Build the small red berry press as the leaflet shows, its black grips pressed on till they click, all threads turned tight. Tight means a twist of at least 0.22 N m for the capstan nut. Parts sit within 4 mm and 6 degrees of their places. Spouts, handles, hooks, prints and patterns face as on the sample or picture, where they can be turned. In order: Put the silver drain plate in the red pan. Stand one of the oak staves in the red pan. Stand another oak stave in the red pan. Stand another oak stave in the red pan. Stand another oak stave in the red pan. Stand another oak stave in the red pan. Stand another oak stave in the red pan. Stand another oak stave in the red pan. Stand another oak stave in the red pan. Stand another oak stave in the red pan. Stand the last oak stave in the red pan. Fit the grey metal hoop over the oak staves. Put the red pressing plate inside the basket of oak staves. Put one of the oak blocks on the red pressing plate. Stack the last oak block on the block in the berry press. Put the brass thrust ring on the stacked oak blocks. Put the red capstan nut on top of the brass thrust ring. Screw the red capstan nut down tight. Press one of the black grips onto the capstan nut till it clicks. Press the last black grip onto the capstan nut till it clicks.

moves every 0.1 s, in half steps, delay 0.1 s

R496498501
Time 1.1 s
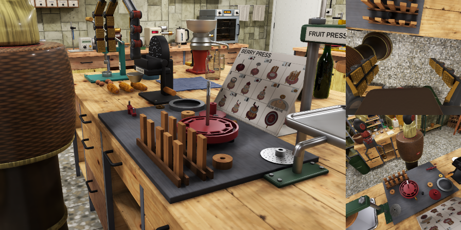C519 R473525414500600500557500418132e414385464

B499496500
B498487500
B496476500
B495469500
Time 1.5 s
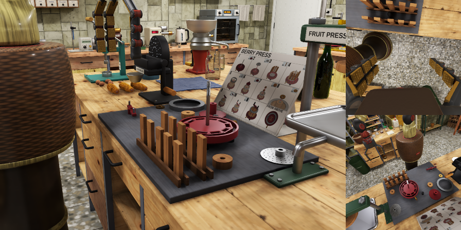C519 R474525412500600499557499418132e415385462

R501500494 B495468500
B496474500
B497485500
hold
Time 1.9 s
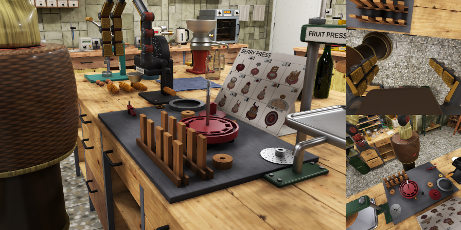C519 R480526399500600500557501418132e420385451

hold
hold
hold
hold
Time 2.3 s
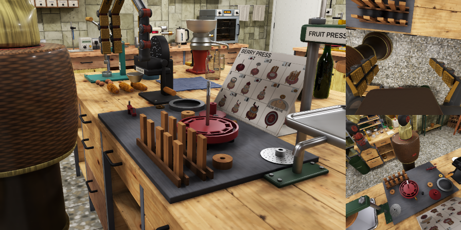C519 R479524402500600499557499418132e419385451

hold
hold
hold
R497478507
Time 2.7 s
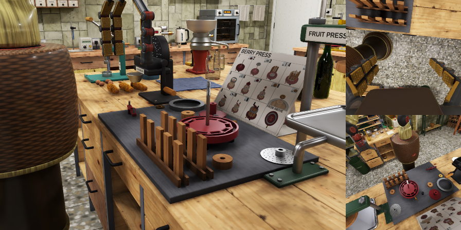C519 R480525400500600500557500418132e420385450

R505468507
R527476518
R546500533500500500460
R569526552500500500460
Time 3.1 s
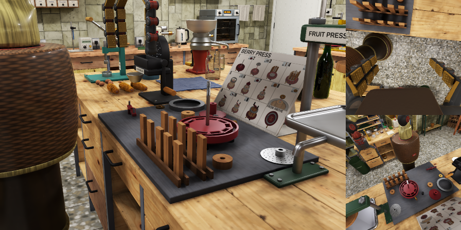C519 R485522404500600500557500418132e421385452

R585544564500500500460
R590554571
R592554573
R592554571
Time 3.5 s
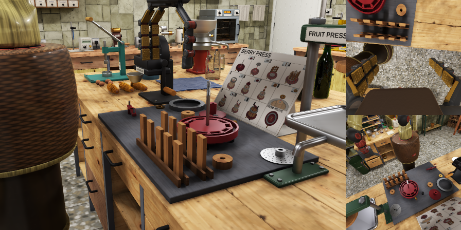C519 R503532418498600499557500418126e436392454

R592554571501500496460
R593556567501500496460
R595558564501500496460
R598562558502498498460
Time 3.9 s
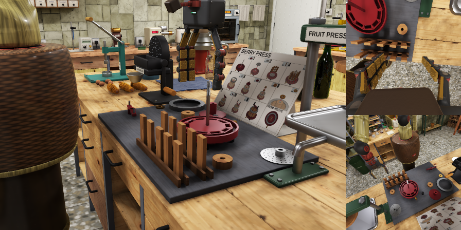C519 R521543430499600499556500417096e447400456

R599562554500498498460
R603564549500500498462
R604564545
R603566541
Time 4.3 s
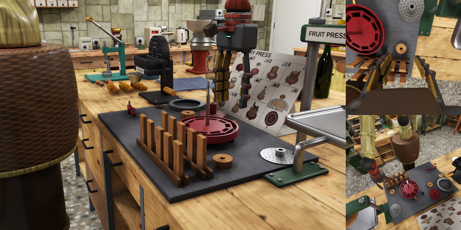C519 R542556440498600499557500418059e464415460

R603566541
R603566541
R603566541
R595566538
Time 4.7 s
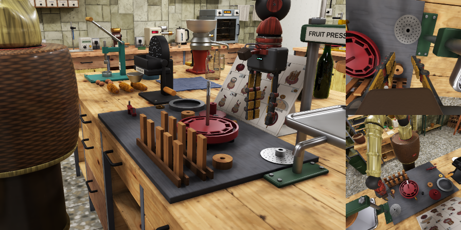C519 R563570449498600500557501418044e479435464

R584566532
R554556520
R524544509
R502520500
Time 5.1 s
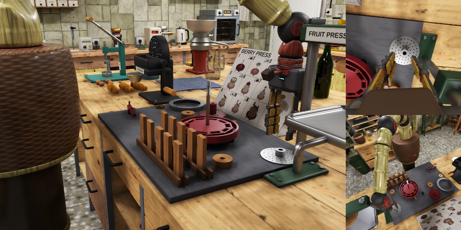C519 R578583455498600500557501418044e488458467

R496504499
hold
hold
hold
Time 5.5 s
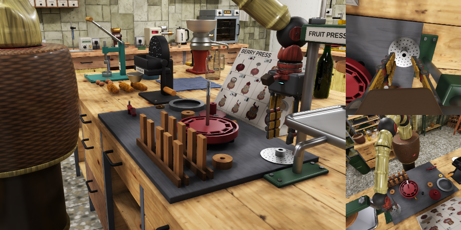C519 R578585455500600500557500418044e489461467

hold
hold
R494492499
hold
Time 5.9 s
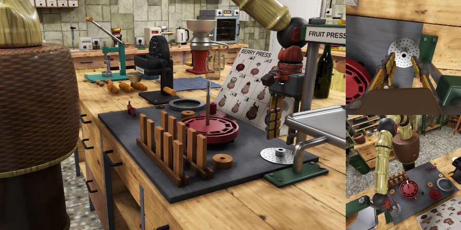C519 R578585455500600500557500418044e489461467

R494492501
hold
hold
hold
R498506500
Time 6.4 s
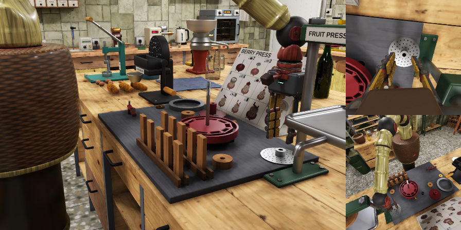C519 R578585455500600500557500418044e488460467

R498518498
R498532498
R500536500
R498534500
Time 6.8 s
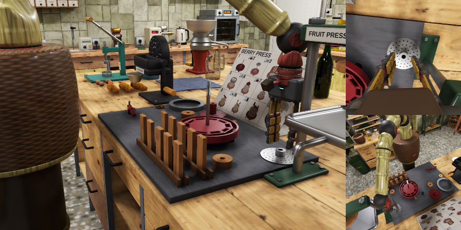C519 R578591454499600500557500418044e489466467

R498522500
R496508501
R496500501
hold
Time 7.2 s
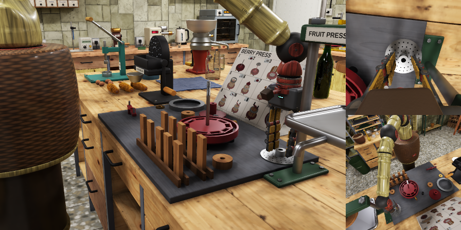C519 R579595454500600500557500418044e490469467

R496496501502500498460
R496496501502500498460
R496496501500500500460
hold
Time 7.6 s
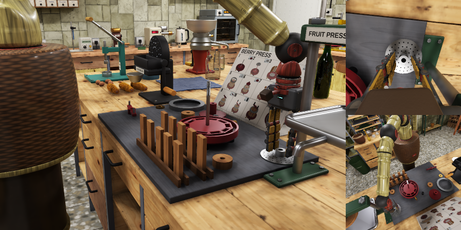C519 R579595454501600500557500418041e490468467

R498494500500500500462
hold
R496494501
hold
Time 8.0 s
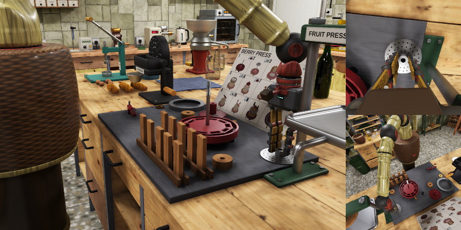C519 R579595454500600500557500418026e490469467

hold
hold
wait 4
R494478501
R490460503
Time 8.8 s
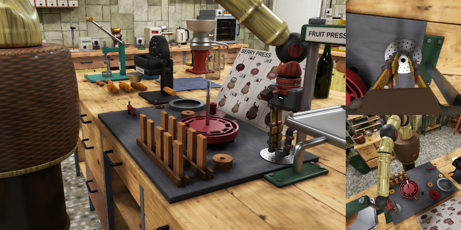C519 R579595454500600500557500418026e490469467

R476432514
R456414527
R439400538
R428398545
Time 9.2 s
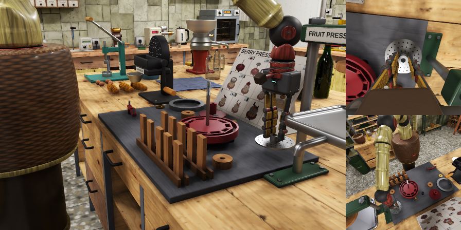C519 R571580459501600500557499418026e485448469

R424402548
R426404548
R426406546
R426404546
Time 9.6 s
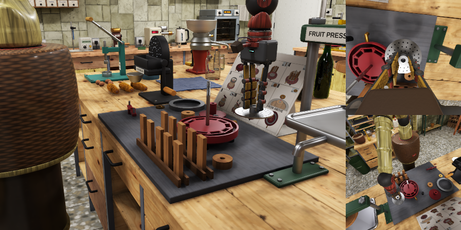C519 R559563467501600500557499418026e477430473

R426404546
R426404548
R426408548
R430412543
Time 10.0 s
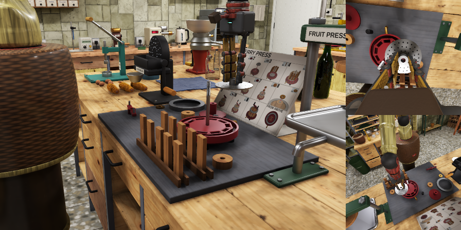C519 R544545476501600500557499418026e464411479

R434426543
R435448540
R446498533
R463540524
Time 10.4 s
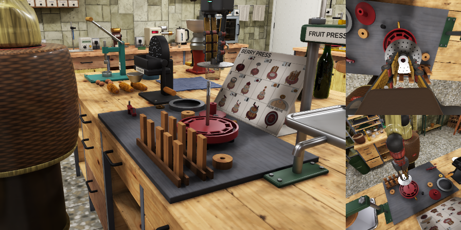C519 R531533485501600500557500418026e450398483

R479558511
R495542505
R496518501
R494502501
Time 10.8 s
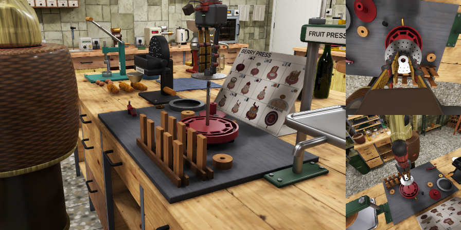C519 R529543487500600500557500418026e452401484

hold
hold
hold
hold
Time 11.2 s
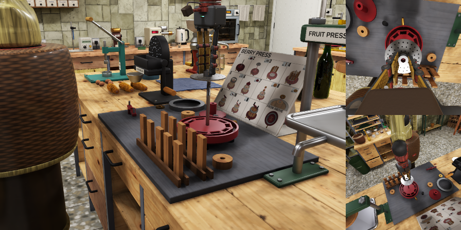C519 R528543487500600500557500418026e452401484

hold
R500498500
hold
hold
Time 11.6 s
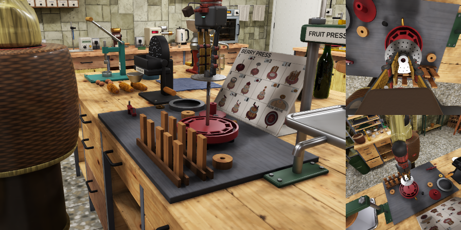C519 R529544487500600500557500418026e453401484

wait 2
R496496501
R496500501
R498504500
R498506500
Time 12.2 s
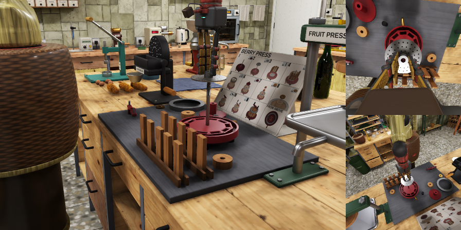C519 R529544487500600500557500418026e453401484

R498504500
R496504501
R496504501
R496506501
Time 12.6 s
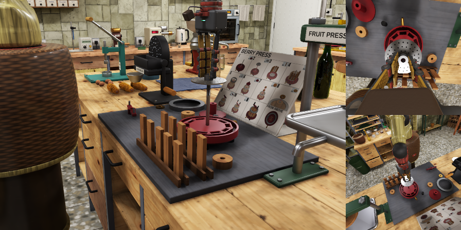C519 R529546487500600500557500418026e454402484

hold
R498500500
hold
R496496501
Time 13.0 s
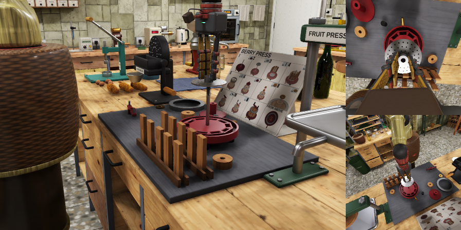C519 R529548487500600500557500418026e455403484

hold
hold
hold
R496494501
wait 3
R494512501
R494532501
R494556501
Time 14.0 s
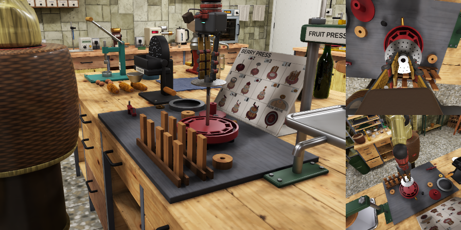C519 R529548487500600500557500418026e455404484

R494568501
R494574501498500502500
R494576501
R494576501
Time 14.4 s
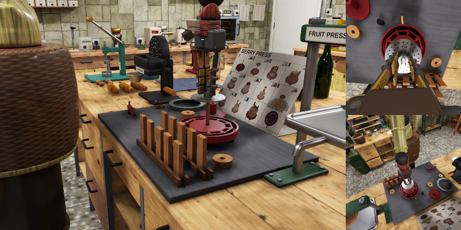C519 R529562487500600500557500418026e461411485

R494574501
R494566501
R494554501
R494534501
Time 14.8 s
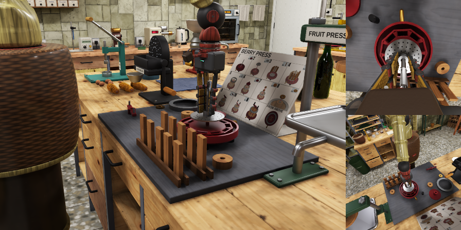C519 R529577487500600500557500418026e468422485

R494518501500500500516
R494506501
hold
hold
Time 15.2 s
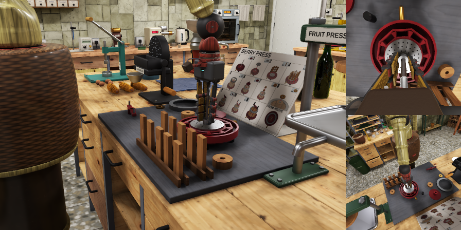C519 R529583487500600500557500418027e470426485

hold
hold
hold
R498496500
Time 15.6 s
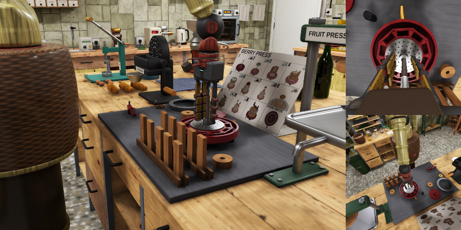C519 R528583487500600500557500418042e470426485

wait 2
R496482501500508500500
R498462500500518500500
R498430500500534500500
R498404500500550500500
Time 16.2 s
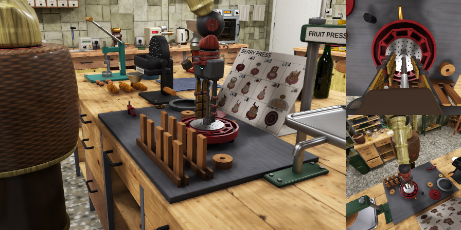C519 R529580487500600500552500415042e469424485

R498384500500560500500
R496378501500564500500
R496384501500562500500
R490400498500560500500
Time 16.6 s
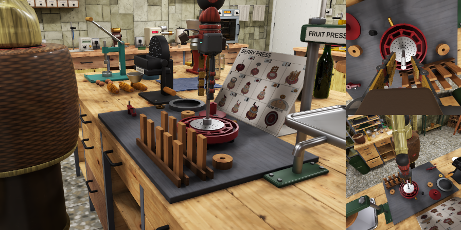C519 R528556487500600500511500401042e457406485

R468430491500556500500
R444462478500556500485
R421504462500560502500
R419534446500564502500
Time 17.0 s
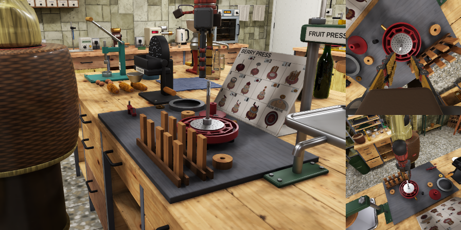C519 R523544485501600500476500403042e449399484

R419558436500566502500
R429566432500566500500
R436572439500564500500
R448570451498560500500
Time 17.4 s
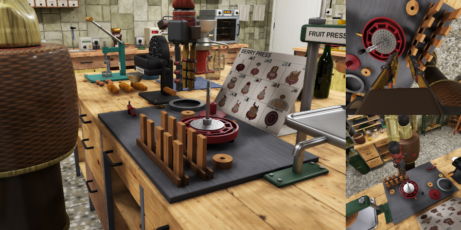C519 R508555473500600501435501424027e447400477

R467558473498546500500
R484542490498530500500
R496520499
hold
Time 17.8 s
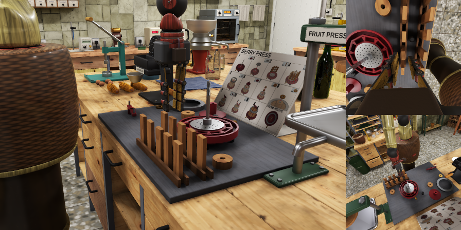C519 R501567466500600500414500450027e451406473

hold
hold
hold
R498506500
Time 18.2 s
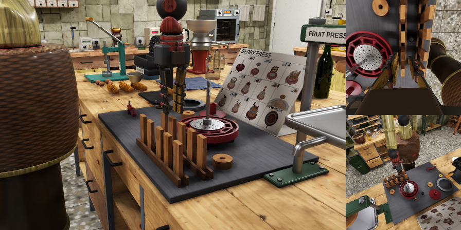C519 R501568466500600500413500451027e452407473

R498518500
R498528500
R498530500
R496528501
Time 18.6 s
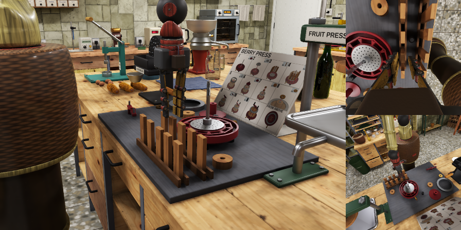C519 R501573466500600500413500451027e455410472

R496520501
R496510501
hold
hold
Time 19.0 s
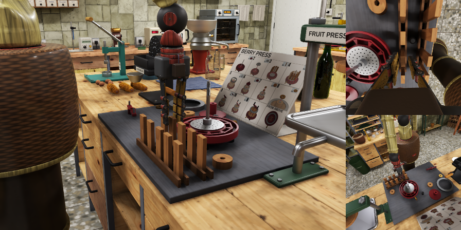C519 R501577466500600500413500451027e457413472

R498496500500500500473
hold
hold
hold
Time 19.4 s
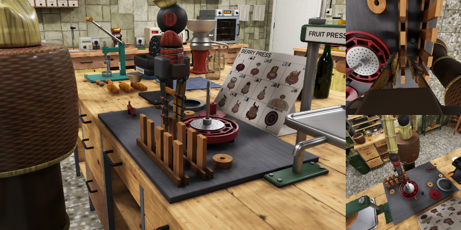C519 R501577466500600500413500451027e457413472

hold
hold
hold
hold
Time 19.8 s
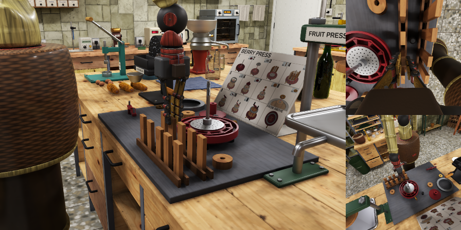C519 R501577466500600500413500451012e457413472

hold
hold
hold
hold
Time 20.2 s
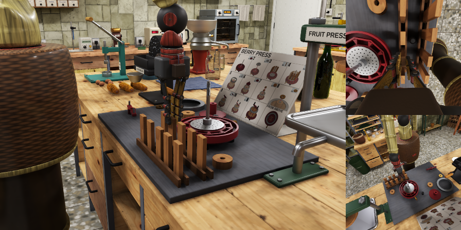C519 R501577466500600500413500451011e457413472

R496488501
R496478501
R498458500
R500442502500504500500
R515426506500518500500
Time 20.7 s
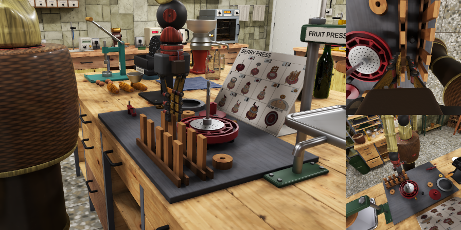C519 R501573466500600500413500451011e455410472

R534422511500536500500
R566430518500556500500
R589446525500566500500
R604458531500568500500
